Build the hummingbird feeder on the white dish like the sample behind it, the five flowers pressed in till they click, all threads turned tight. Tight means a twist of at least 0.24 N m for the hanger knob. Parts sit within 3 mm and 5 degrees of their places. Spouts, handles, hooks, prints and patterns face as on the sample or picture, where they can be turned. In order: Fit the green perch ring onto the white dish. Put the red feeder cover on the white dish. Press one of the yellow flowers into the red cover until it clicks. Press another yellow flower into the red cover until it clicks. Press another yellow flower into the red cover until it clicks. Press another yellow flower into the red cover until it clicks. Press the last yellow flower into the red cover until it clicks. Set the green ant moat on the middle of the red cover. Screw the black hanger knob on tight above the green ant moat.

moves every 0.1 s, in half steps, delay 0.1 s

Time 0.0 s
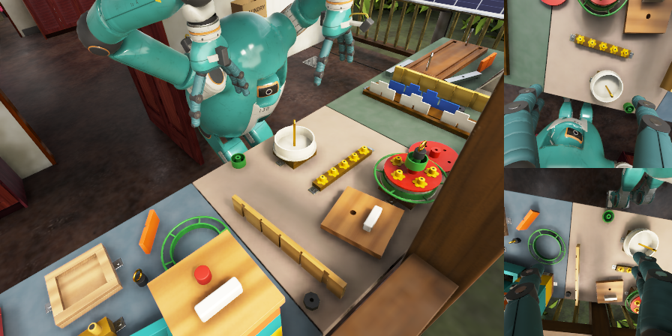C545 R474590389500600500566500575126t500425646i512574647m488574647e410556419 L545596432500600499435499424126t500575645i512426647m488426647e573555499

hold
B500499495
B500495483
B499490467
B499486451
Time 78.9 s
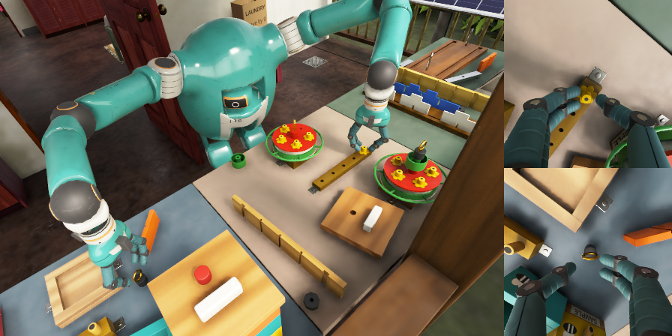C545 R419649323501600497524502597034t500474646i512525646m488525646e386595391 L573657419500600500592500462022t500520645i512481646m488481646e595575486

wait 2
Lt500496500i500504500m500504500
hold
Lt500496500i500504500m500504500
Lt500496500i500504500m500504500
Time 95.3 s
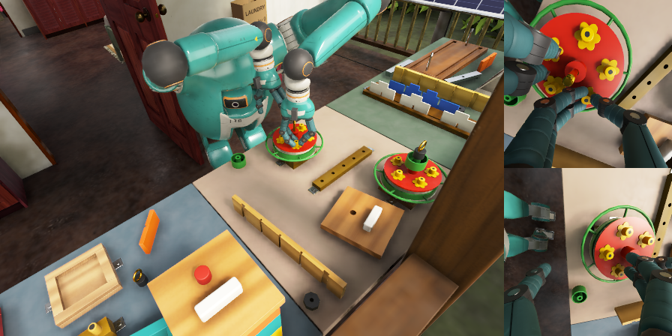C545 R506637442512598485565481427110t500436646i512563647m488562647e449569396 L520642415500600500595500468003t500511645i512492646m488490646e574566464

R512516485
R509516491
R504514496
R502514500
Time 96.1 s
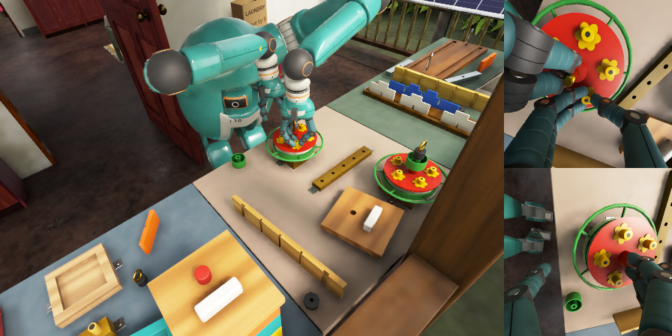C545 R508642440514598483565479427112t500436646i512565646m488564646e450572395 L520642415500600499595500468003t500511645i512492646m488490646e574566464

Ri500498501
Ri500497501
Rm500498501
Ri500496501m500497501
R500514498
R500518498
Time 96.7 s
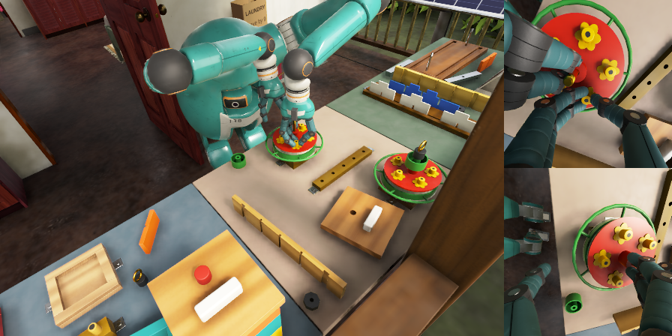C545 R508642440515597482564477427112t500435646i512565646m488564646e451571396 L520642415500600499595500468003t500511645i512492646m488490646e574566464

R498520498i500496501 L502498500
R500522496i500495502m500496502 L502496500
R500522496i500494502 L500494500
Rm500495502 L500490500
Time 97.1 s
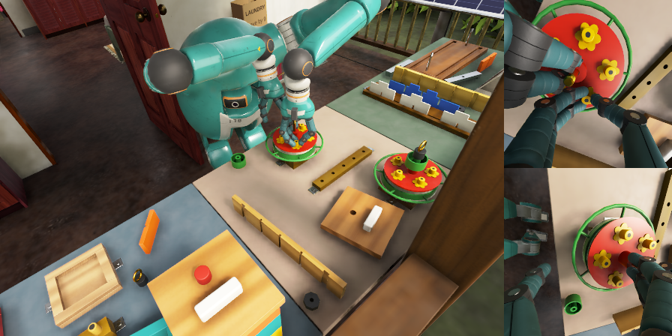C545 R508643440516597481564475427113t500435646i512566646m488566646e451571396 L520642415500600500595500468003t500512645i512493646m488491646e574566464

Ri500493502m500494502 L500488498
Ri500492503m500493503 L500486498
Ri500492503
Ri500491503m500492503
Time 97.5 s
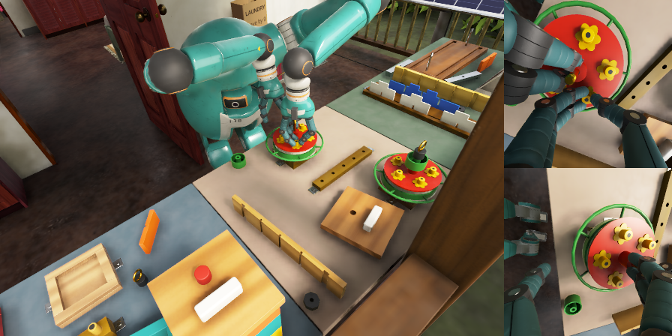C545 R509643440516597481564475427113t500435646i512565646m488565646e451571396 L521641415500600500595500468003t500512645i512493646m488490647e574565464

hold
Ri500490502m500491502
L502498500t500493497m500506498
Rm500491502
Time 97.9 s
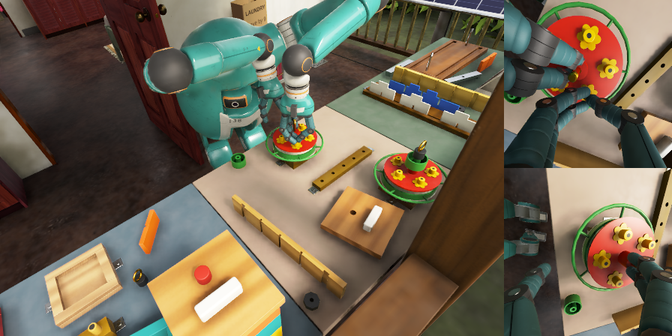C545 R509643440517597480564474427112t500435646i512565646m488565646e451571396 L520640415500600499595500468000t500506643i512495645m488494645e574565464

R498518498i500490502m500491502 L504508500t500501500i500499500m500499500
R498516498i500489502m500491502 L504510500t500509502i500491501m500492501
R498514498m500490502 L504510500t500514503i500486502m500487502
R498510498 L504510500t500515503i500487501m500487502
R498506498i500489502 Lt500513502m500492501
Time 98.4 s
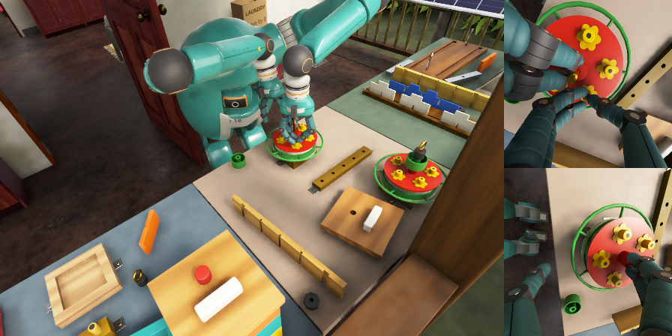C545 R509642440516597481564475427111t500435646i512564646m488564646e451571396 L520641415500600499595500468011t500515645i512486646m488486646e574565464

R496502500m500491502 L500502498t500504500
R496498500i500491502 Li500499500m500499500
R496494502 Lt500498500
R496486504i500494502m500495501e496490504
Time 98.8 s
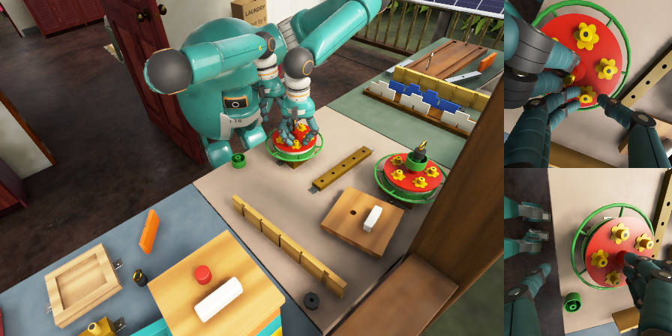C545 R509641439514598483564478427106t500436646i512559647m488559648e450571395 L521641415500600500595500468023t500522645i512481646m488481647e574565464

R493480507i500497501m500498501e493484505
R486476517i500505499m500505499e493480507
R482480522i500508498m500507498
R486488515
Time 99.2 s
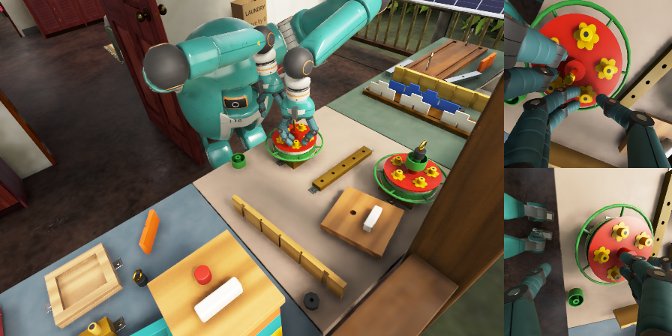C545 R506637442513598484565480426105t500436646i512557648m488558648e449567397 L521641415500600500595500468022t500520646i512481646m488481647e574565464

Ri500505499m500504499
hold
R500500500
hold
hold
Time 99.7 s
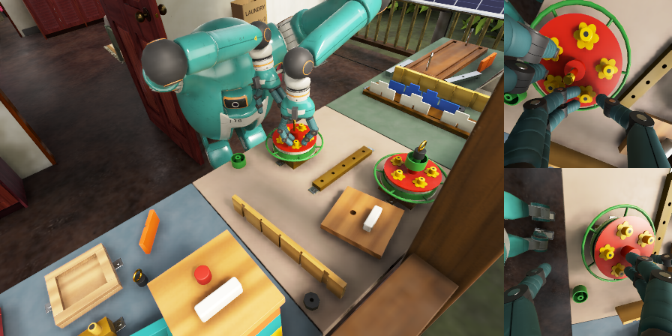C545 R505636443512598484565480426110t500436646i512563647m488563647e449567397 L521641415500600500595500468022t500520646i512481646m488481647e574565464

R483498486500492502500t500506500i500496500m500495500 L500492500t500505500i500495500m500495500
R463496470500484502500t500513500i500489500m500488500 L500484500t500513500i500487500m500487500
R442492456500476502500i500489500 L498480500t500517500i500483500m500483500
R431492446500468504500i500489500m500488500 L498480500
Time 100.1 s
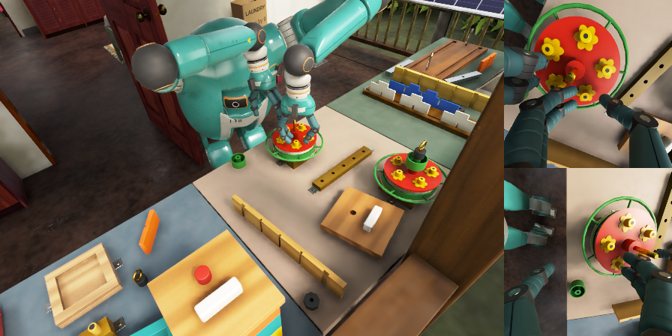C545 R498635438513598486572481434091t500446646i512554647m488553647e438569393 L520638415500600499595500468043t500531646i512471647m488471647e574564465

R430492440500464504500t500504500i500489500m500488500 L500476500
R432492436497464506500t500503500i500489500m500488500 L500472500
R435494433497464506500t500505500i500489500m500488500e384522495 L488470501
R439496429499462506500t500508500i500488500m500488500 L476472501
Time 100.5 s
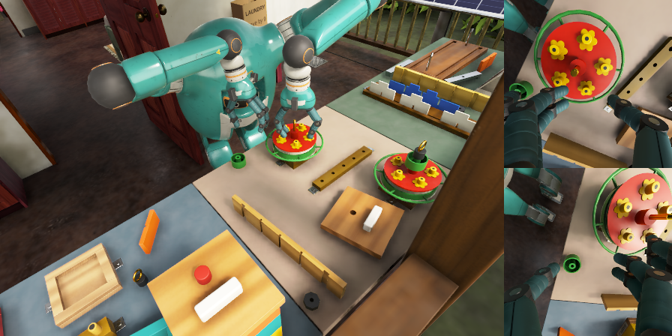C545 R483633424513598488588483456074t500450646i512542647m488540647e414574389 L520633415500600499595500468057t500538646i512464646m488464647e573562466

R444496425499462506500t500509500i500488500m500488500 L466486502
R446496422498464504500t500509500i500488500m500488500 L459500504
R448498420498464504500t500509500i500495500m500495500 L455510505
R450498422497462506500t500511500i500494500m500495500 L455512505
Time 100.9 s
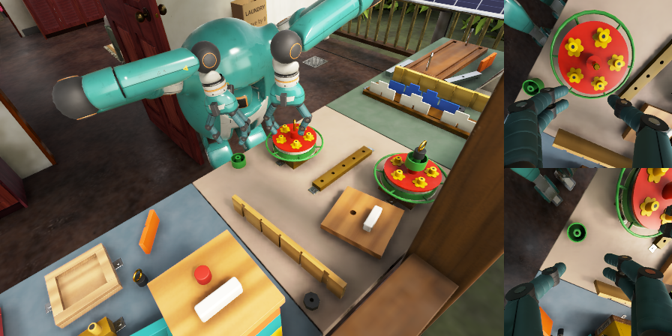C545 R471632407513599491597485481050t500461646i512529647m488527647e392580392 L511631416500600500595500468057t500538646i512464646m488463647e568561463

R450498420497462506500t500512500i500496500 L457512505e468492482
R453498418497462506500t500502499i500496499m500496499 L457512503
R451500418498462504500t500505499i500494499m500495499 L455512503
R450500420500464504500i500499500m500499500 L457512503
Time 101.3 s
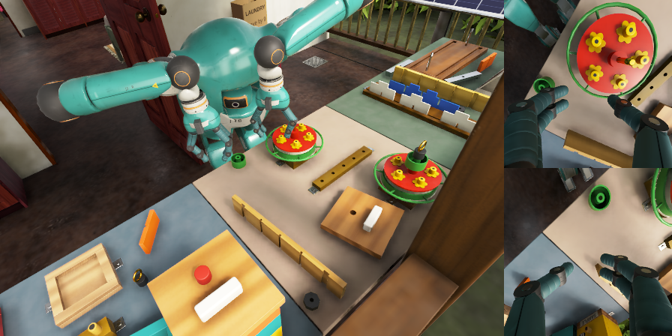C545 R461632390512599493599489509038t500469645i512525646m488524646e380584398 L502634417500600500595500468057t500538646i512464646m488463647e561560459

R451498418497464506500t500507499i500497500m500498500e472500519 L457512503
R451498418497462506500t500502500i500502500m500502500 L457512505
R451498418498462504500t500501500i500501500m500502500 L457512505
R451500418498462504500 L455512505
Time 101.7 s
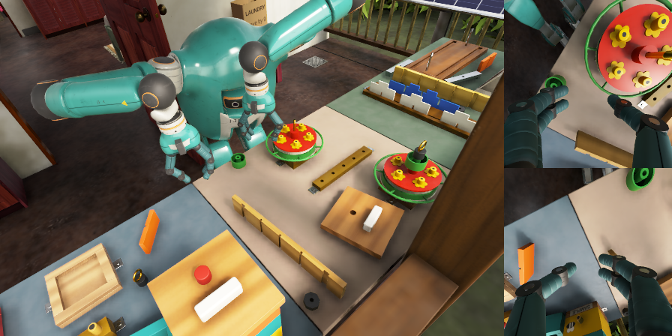C545 R450632372510599496593492535033t500474645i512524646m488524646e375585401 L492637418500600500595500468057t500538646i512464646m488463647e555560455

R451498418498462504500 L455512503
R450498420497462506500 L457514503
R452498420497462506500 L457514503
R451498418497462506500 L457514505
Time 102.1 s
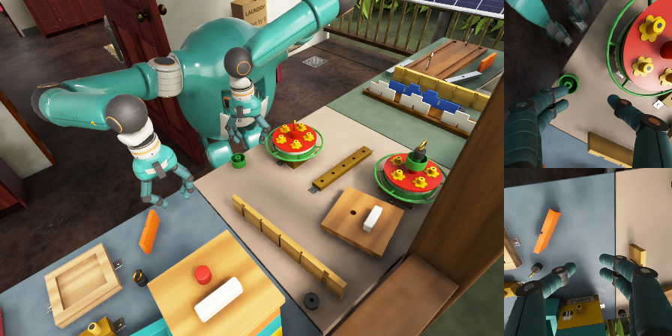C545 R439632355508600497581495559034t500474645i512524646m488525646e375587400 L483639418500600500595500468057t500538646i512464646m488463647e547560451

R451498418498462504500 L459520506
R451500418498464504500 L465526504
R452502420497464506500e528504481 L476534501
R456504425495462506500e530500481 L484540500
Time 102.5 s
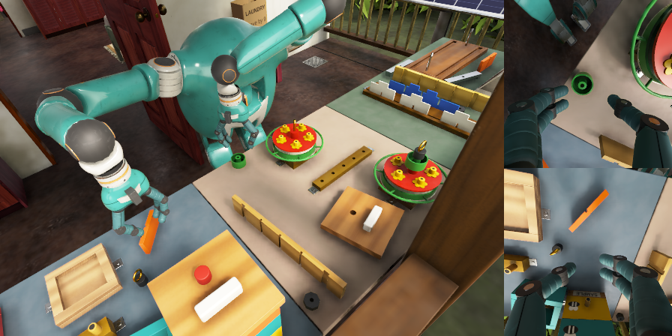C545 R428632337505600499562498579034t500474645i512524646m488525646e380588396 L475645419500600500595500468057t500538646i512464646m488463647e540563448

R461514435495462506500 L492544501
R466530444497462506500 L496540502
R476550459498464504500 L500524502
R485560472498466504500
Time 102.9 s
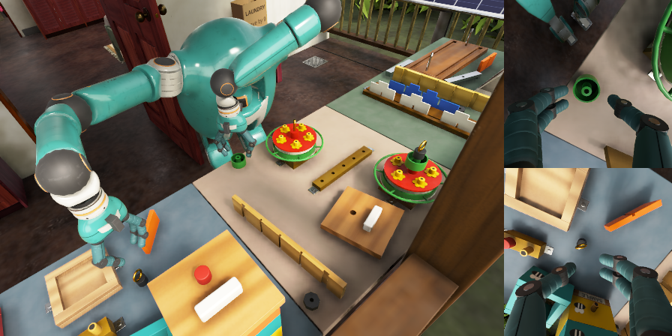C545 R421638325502600498538501593034t500474645i512524646m488525646e386591392 L474653419500600500595500468057t500538646i512464646m488463647e538566446

R492560485498474504500
R497552494498482502500
R500532500
hold
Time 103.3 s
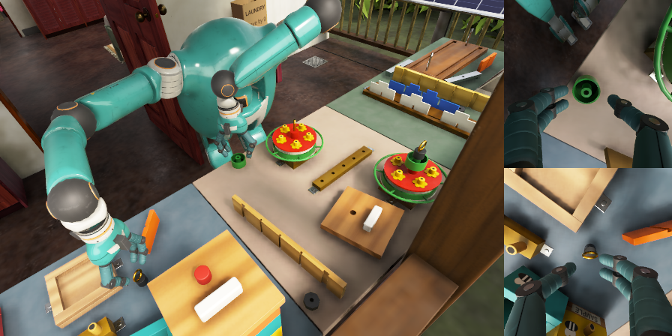C545 R419649323501600498524502597034t500474645i512524646m488525646e385595391 L474653419500600500595500468057t500538646i512464646m488463647e539566446

R500500500
hold
L500504500
L498520502
L498534504
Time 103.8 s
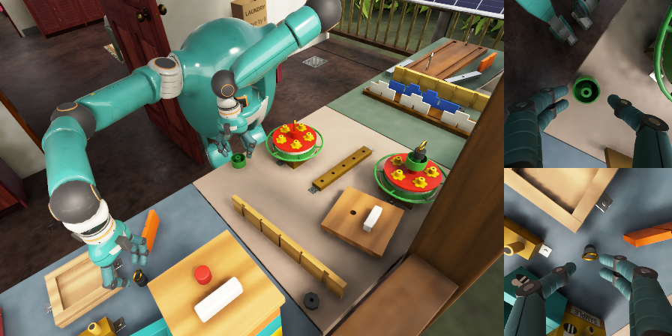C545 R419649323501600497524502597034t500474645i512524646m488525646e385595391 L474653419500600500595500468057t500538646i512464646m488463647e538567445

L498534504
L498526502
L500516500
hold
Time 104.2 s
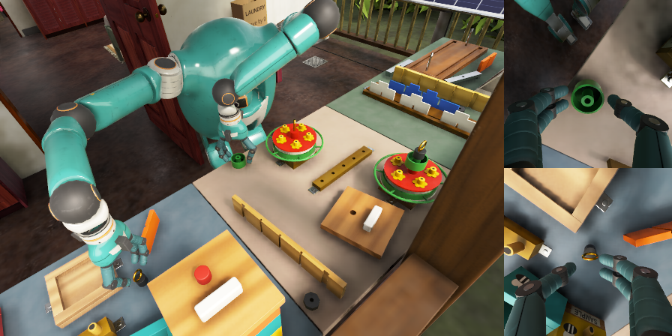C545 R419649323501600497525502597034t500474645i512524646m488525646e385595391 L474660420500600500595500468057t500538646i512464646m488463647e537569444

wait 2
Lt500495500i500505500m500505500
hold
Lt500495500m500505500
Lt500495500i500505500m500505500
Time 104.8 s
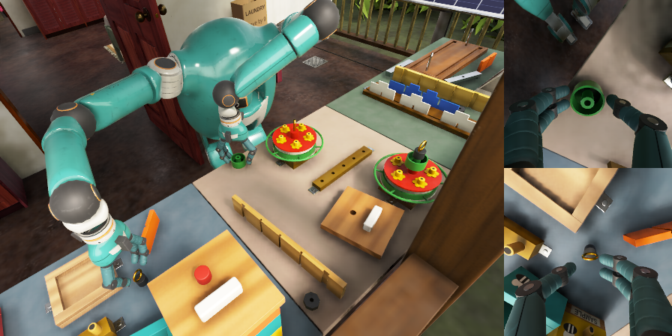C545 R419649323501600497525502597034t500474645i512524646m488525646e385595391 L474660420500600500595500468050t500534646i512467646m488467647e537570444

Lt500494500i500505500m500505500
Lt500494500i500505500m500505500
Lt500499500i500499500m500505500
Lt500497499i500502500m500502499
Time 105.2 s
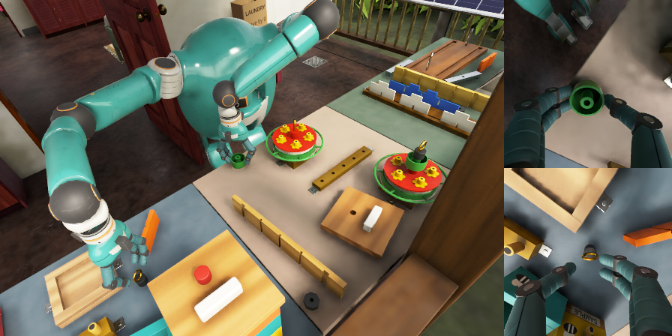C545 R419649323501600497525502597034t500474645i512524646m488525646e385595391 L474660420500600500595500468042t500530646i512470647m488471647e537569444

Lt500493498i500505499m500504499
Lt500489497i500507498m500507498
hold
Li500507499
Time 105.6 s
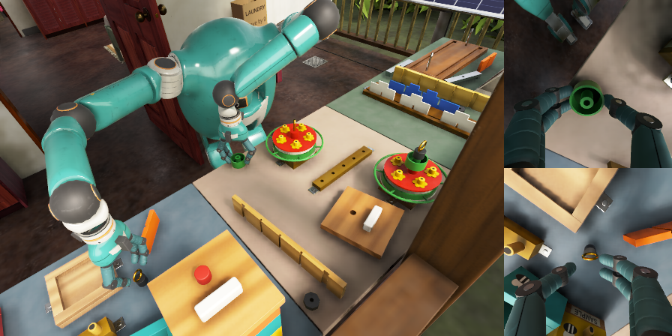C545 R419649323501600497525502597034t500474645i512524646m488525646e385595391 L474660420500600500595500468041t500529645i512471646m488471647e537569444

hold
hold
L500488500
L500474500
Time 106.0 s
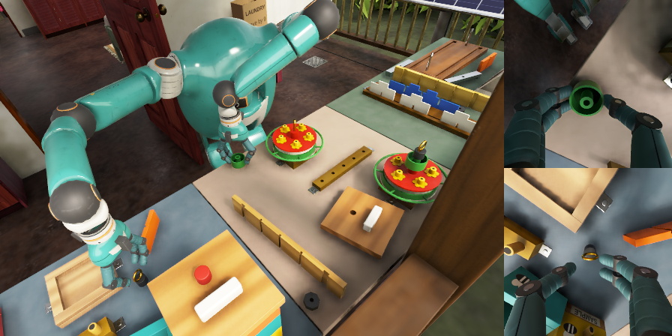C545 R419649323501600497525502597034t500474645i512524646m488525646e385595391 L474660420500600500595500468040t500529645i512471647m488471647e537569444

L504454500
L510438501
L524422501
L538416498
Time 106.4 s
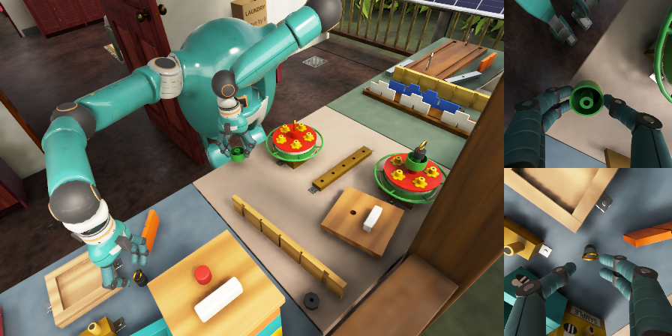C545 R419649323501600497525502597034t500474645i512524646m488525646e385595391 L475649420500600499595500468040t500529645i512471647m488471647e541563448

L557418498
L568430499
L579438498
L585444499
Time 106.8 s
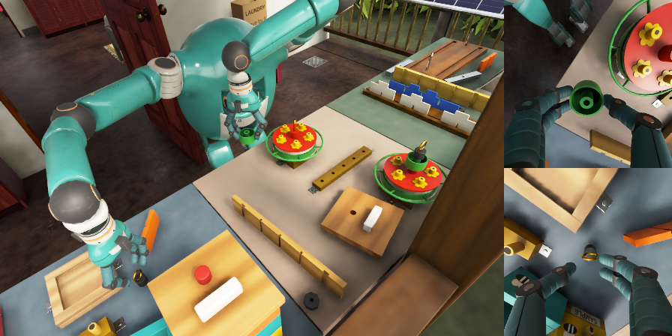C545 R419649323501600497525502597034t500474645i512524646m488525646e385595391 L488632420499600499595500468040t500529645i512471647m488471647e555557457

L587450499
L587450499e555490546
L585452497e549490548
L579460498
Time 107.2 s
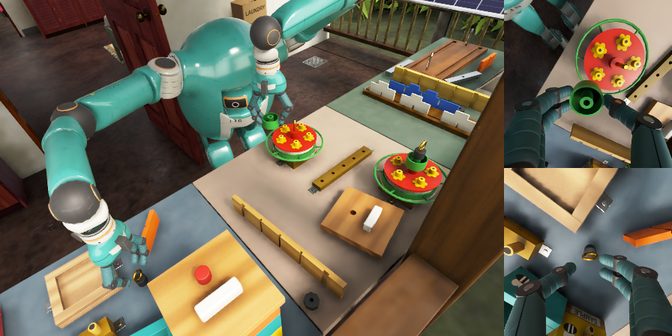C545 R419649323501600497525502597034t500474645i512524646m488525646e385595391 L507621420499600499595500468040t500529645i512471647m488471647e567555467

L556490500
L532520499
L512524499
hold
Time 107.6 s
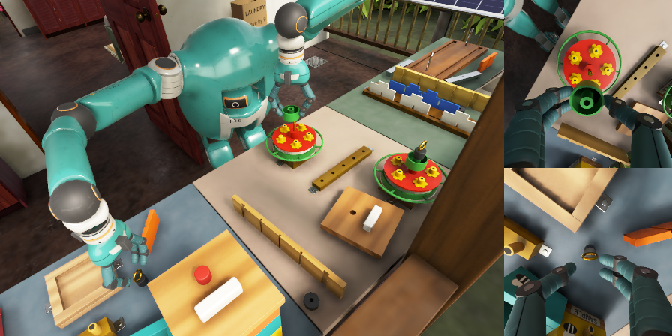C545 R419649323501600497525502597034t500474645i512524646m488525646e385595391 L518620420499600500595500468040t500529645i512471647m488471647e573557470

L500500500500500498500
hold
hold
L503504510502500500500
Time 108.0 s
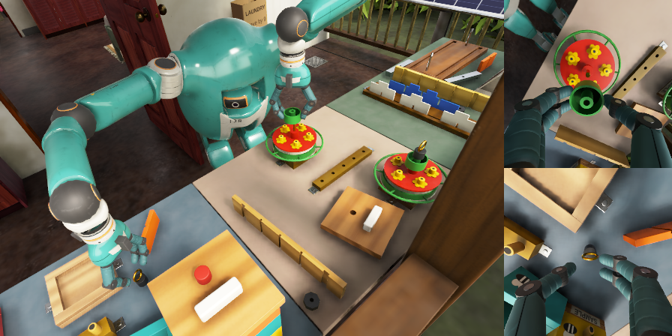C545 R419649323501600497525502597034t500474645i512524646m488525646e385595391 L518621420500600500595500468040t500529645i512471647m488471647e573557470

L508508523504500500500
L511512527504500502500
L511514525
L506516515502500500500
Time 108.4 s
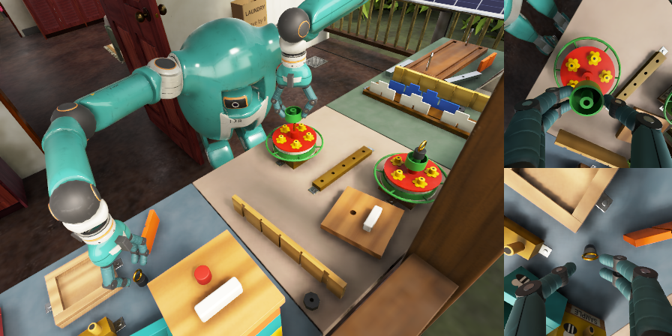C545 R419649323501600497525502597034t500474645i512524646m488525646e385595391 L519623424499600502595501468040t500529645i512471647m488471647e576558473

L501520506
L500520500
L500518500
hold
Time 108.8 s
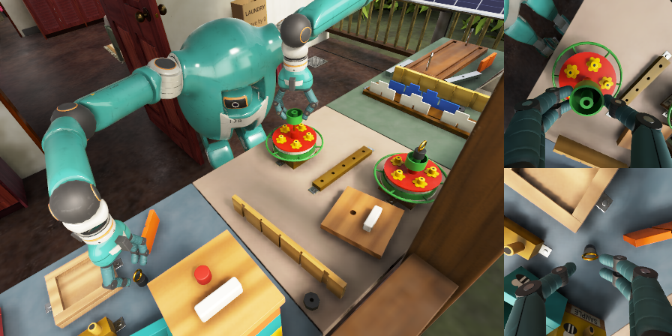C545 R419649323501600497525502597034t500474645i512524646m488525646e385595391 L520627426500600502595501468040t500529645i512471647m488471647e577559472

hold
L500500500
hold
L500504500
L500520500
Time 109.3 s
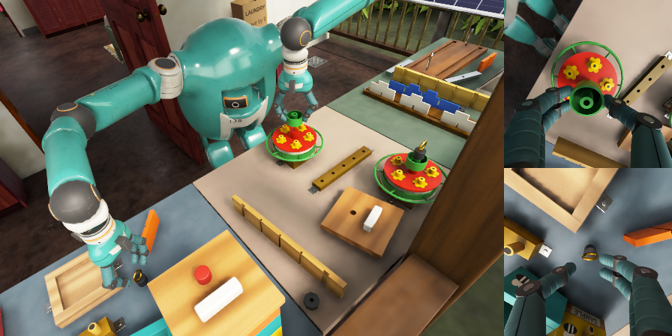C545 R419649323501600497525502597034t500474645i512524646m488525646e385595391 L520628426500600503595501468040t500529645i512471647m488471647e577560472

L500536500
L500538500
L500530500
L500518500
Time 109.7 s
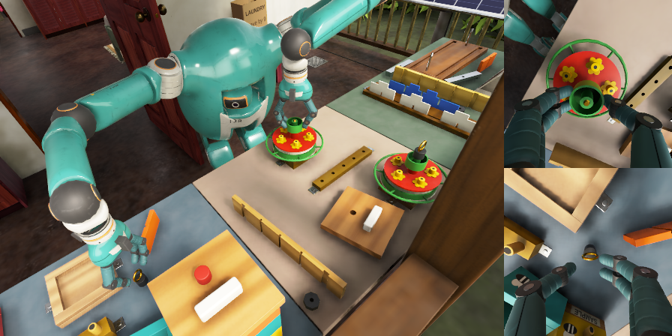C545 R419649323501600497525502597034t500474645i512524646m488525646e385595391 L520635426500600503595501468040t500529645i512471647m488471647e577562470

hold
hold
hold
R498518504500504500500 Lt500496499i500504499m500504499
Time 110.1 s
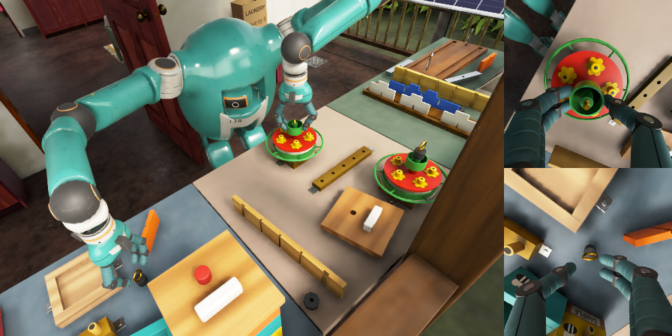C545 R419649323501600497525502597034t500474645i512524646m488525646e385595391 L520636426500600503595501468040t500529645i512471647m488472647e577563470

R495538506500510500500 Lt500501500i500501500m500501500
R495550506 L500496500t500502500i500498500m500498500
R498552502 L500488500t500502500i500497500m500497500
R500542500e498508500 L500476500t500503500i500496500m500496500
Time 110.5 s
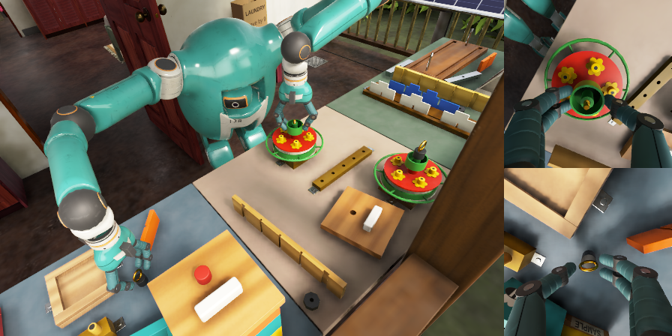C545 R418658324501600497529502596034t500474645i512524646m488525646e383598392 L520635426500600503595501468044t500531645i512469647m488470647e577562470

R502528500 L500464500t500505500i500495500m500495500
R502512500 L504456500i500497500
L512456499
L538456500
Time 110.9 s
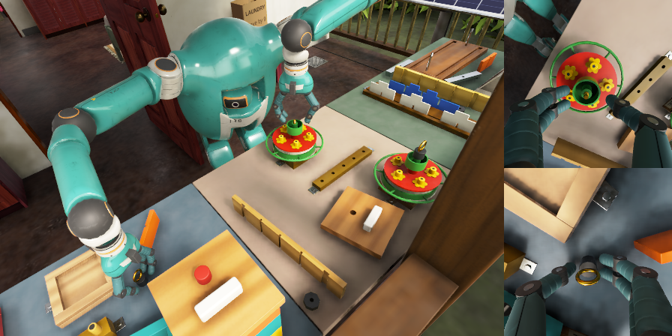C545 R419662324501600497529502596034t500474645i512524646m488525646e384599392 L521626426499600503595501468053t500536645i512466647m488466647e578560473

L566460503e531496546
L588474506e541506553
L596488504e543516551
L600496503e543522549
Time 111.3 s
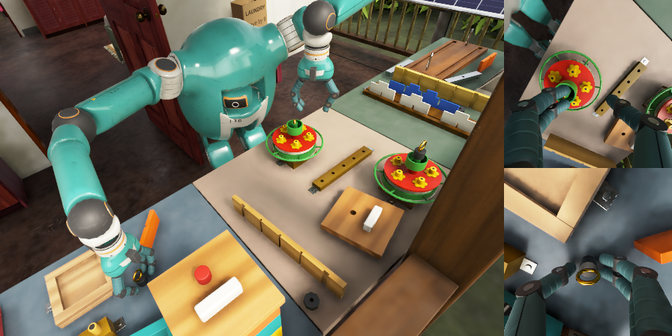C545 R419662324501600497529502596034t500474645i512524646m488525646e384599392 L538620427499600502595502468053t500536645i512465647m488465647e585561483

L600498503e537520548
L600496505
L598496505
L600494503
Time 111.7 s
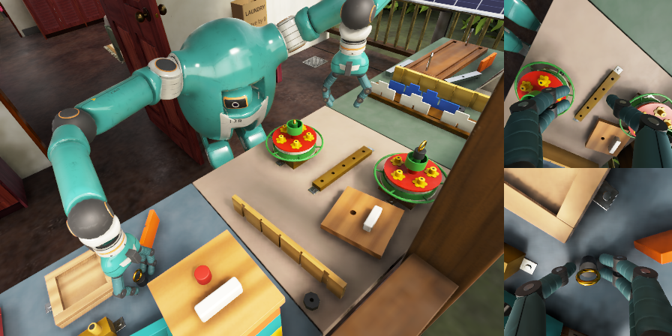C545 R419662324501600497529502596034t500474645i512524646m488525646e384599392 L560619428499600502595502468053t500536645i512465647m488465647e593566493

L598496505
L598496505
L592496504
L574496502e506504517
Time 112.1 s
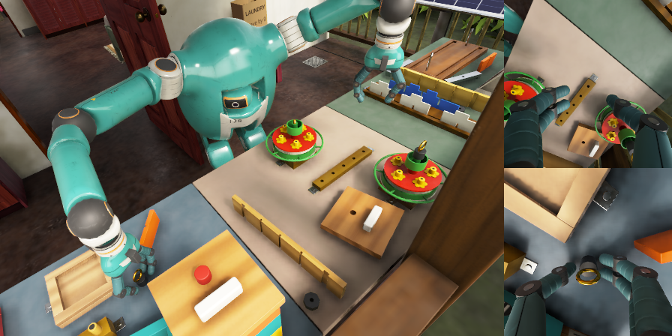C545 R419662324501600497529502596034t500474645i512524646m488525646e384599392 L581618429499600502595502468053t500536645i512465647m488465647e597570500

L554498502
L528498501
hold
L500500500500500500500
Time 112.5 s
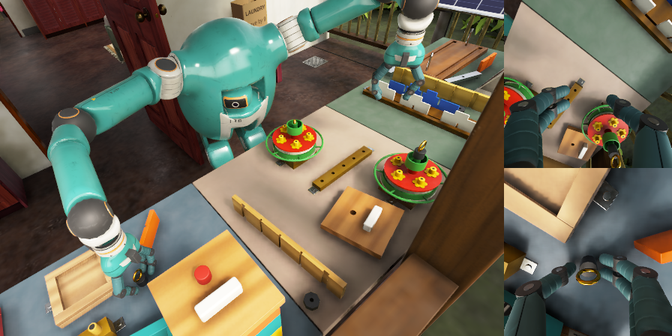C545 R419662324501600497529502596034t500474645i512524646m488525646e384599392 L588618429499600502595501468053t500536645i512465647m488465647e597570501

hold
Rt500503500i500496500m500497500
Rt500504500m500496500
Ri500495500m500496500
Rt500504500i500495500m500496500
Rt500504500i500496500m500496500
Rt500504500i500495500m500496500
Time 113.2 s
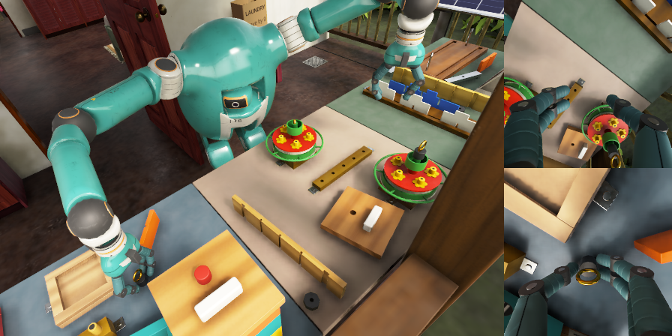C545 R419662324501600497529502596024t500479645i512519646m488520646e384599392 L588618429499600502595501468053t500536645i512465647m488465647e597570501

Rt500504500i500495500m500496500
Rt500499500i500501500m500496500
Ri500501500m500496500
Rt500503499i500497499m500499500
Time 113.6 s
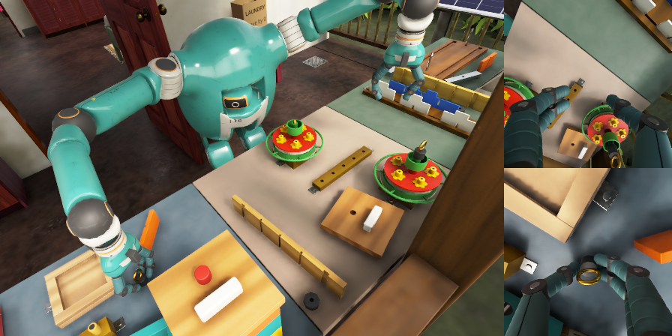C545 R419662324501600497529502596020t500480646i512517647m488516647e384599392 L588618429499600502595501468053t500536645i512465647m488465647e597570501

Rt500510497i500492498m500496498
Rt500511497
Rt500510497i500492498m500494498
Rt500510497i500491497m500493498
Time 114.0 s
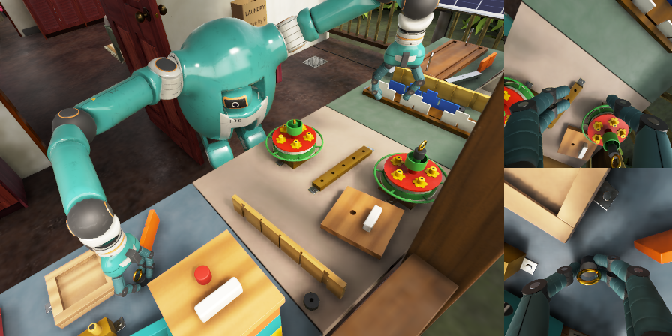C545 R419662324501600497529502596017t500482645i512517647m488516646e384599392 L588618429499600502595501468053t500536645i512465647m488465647e597570501

Rt500510496i500490496
hold
Rt500511496m500493497
R500498500m500492497
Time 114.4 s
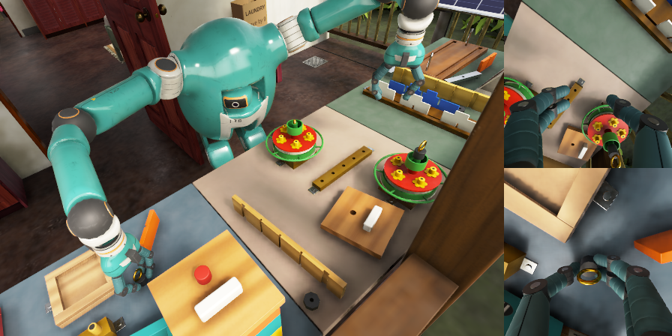C545 R419662324501600497529502596017t500482645i512516647m488516646e384599392 L588618429499600502595501468053t500536645i512465647m488465647e597570501

R500488500i500490497
R500472500500498500500
R504450502500492500500
R509430509500486500500
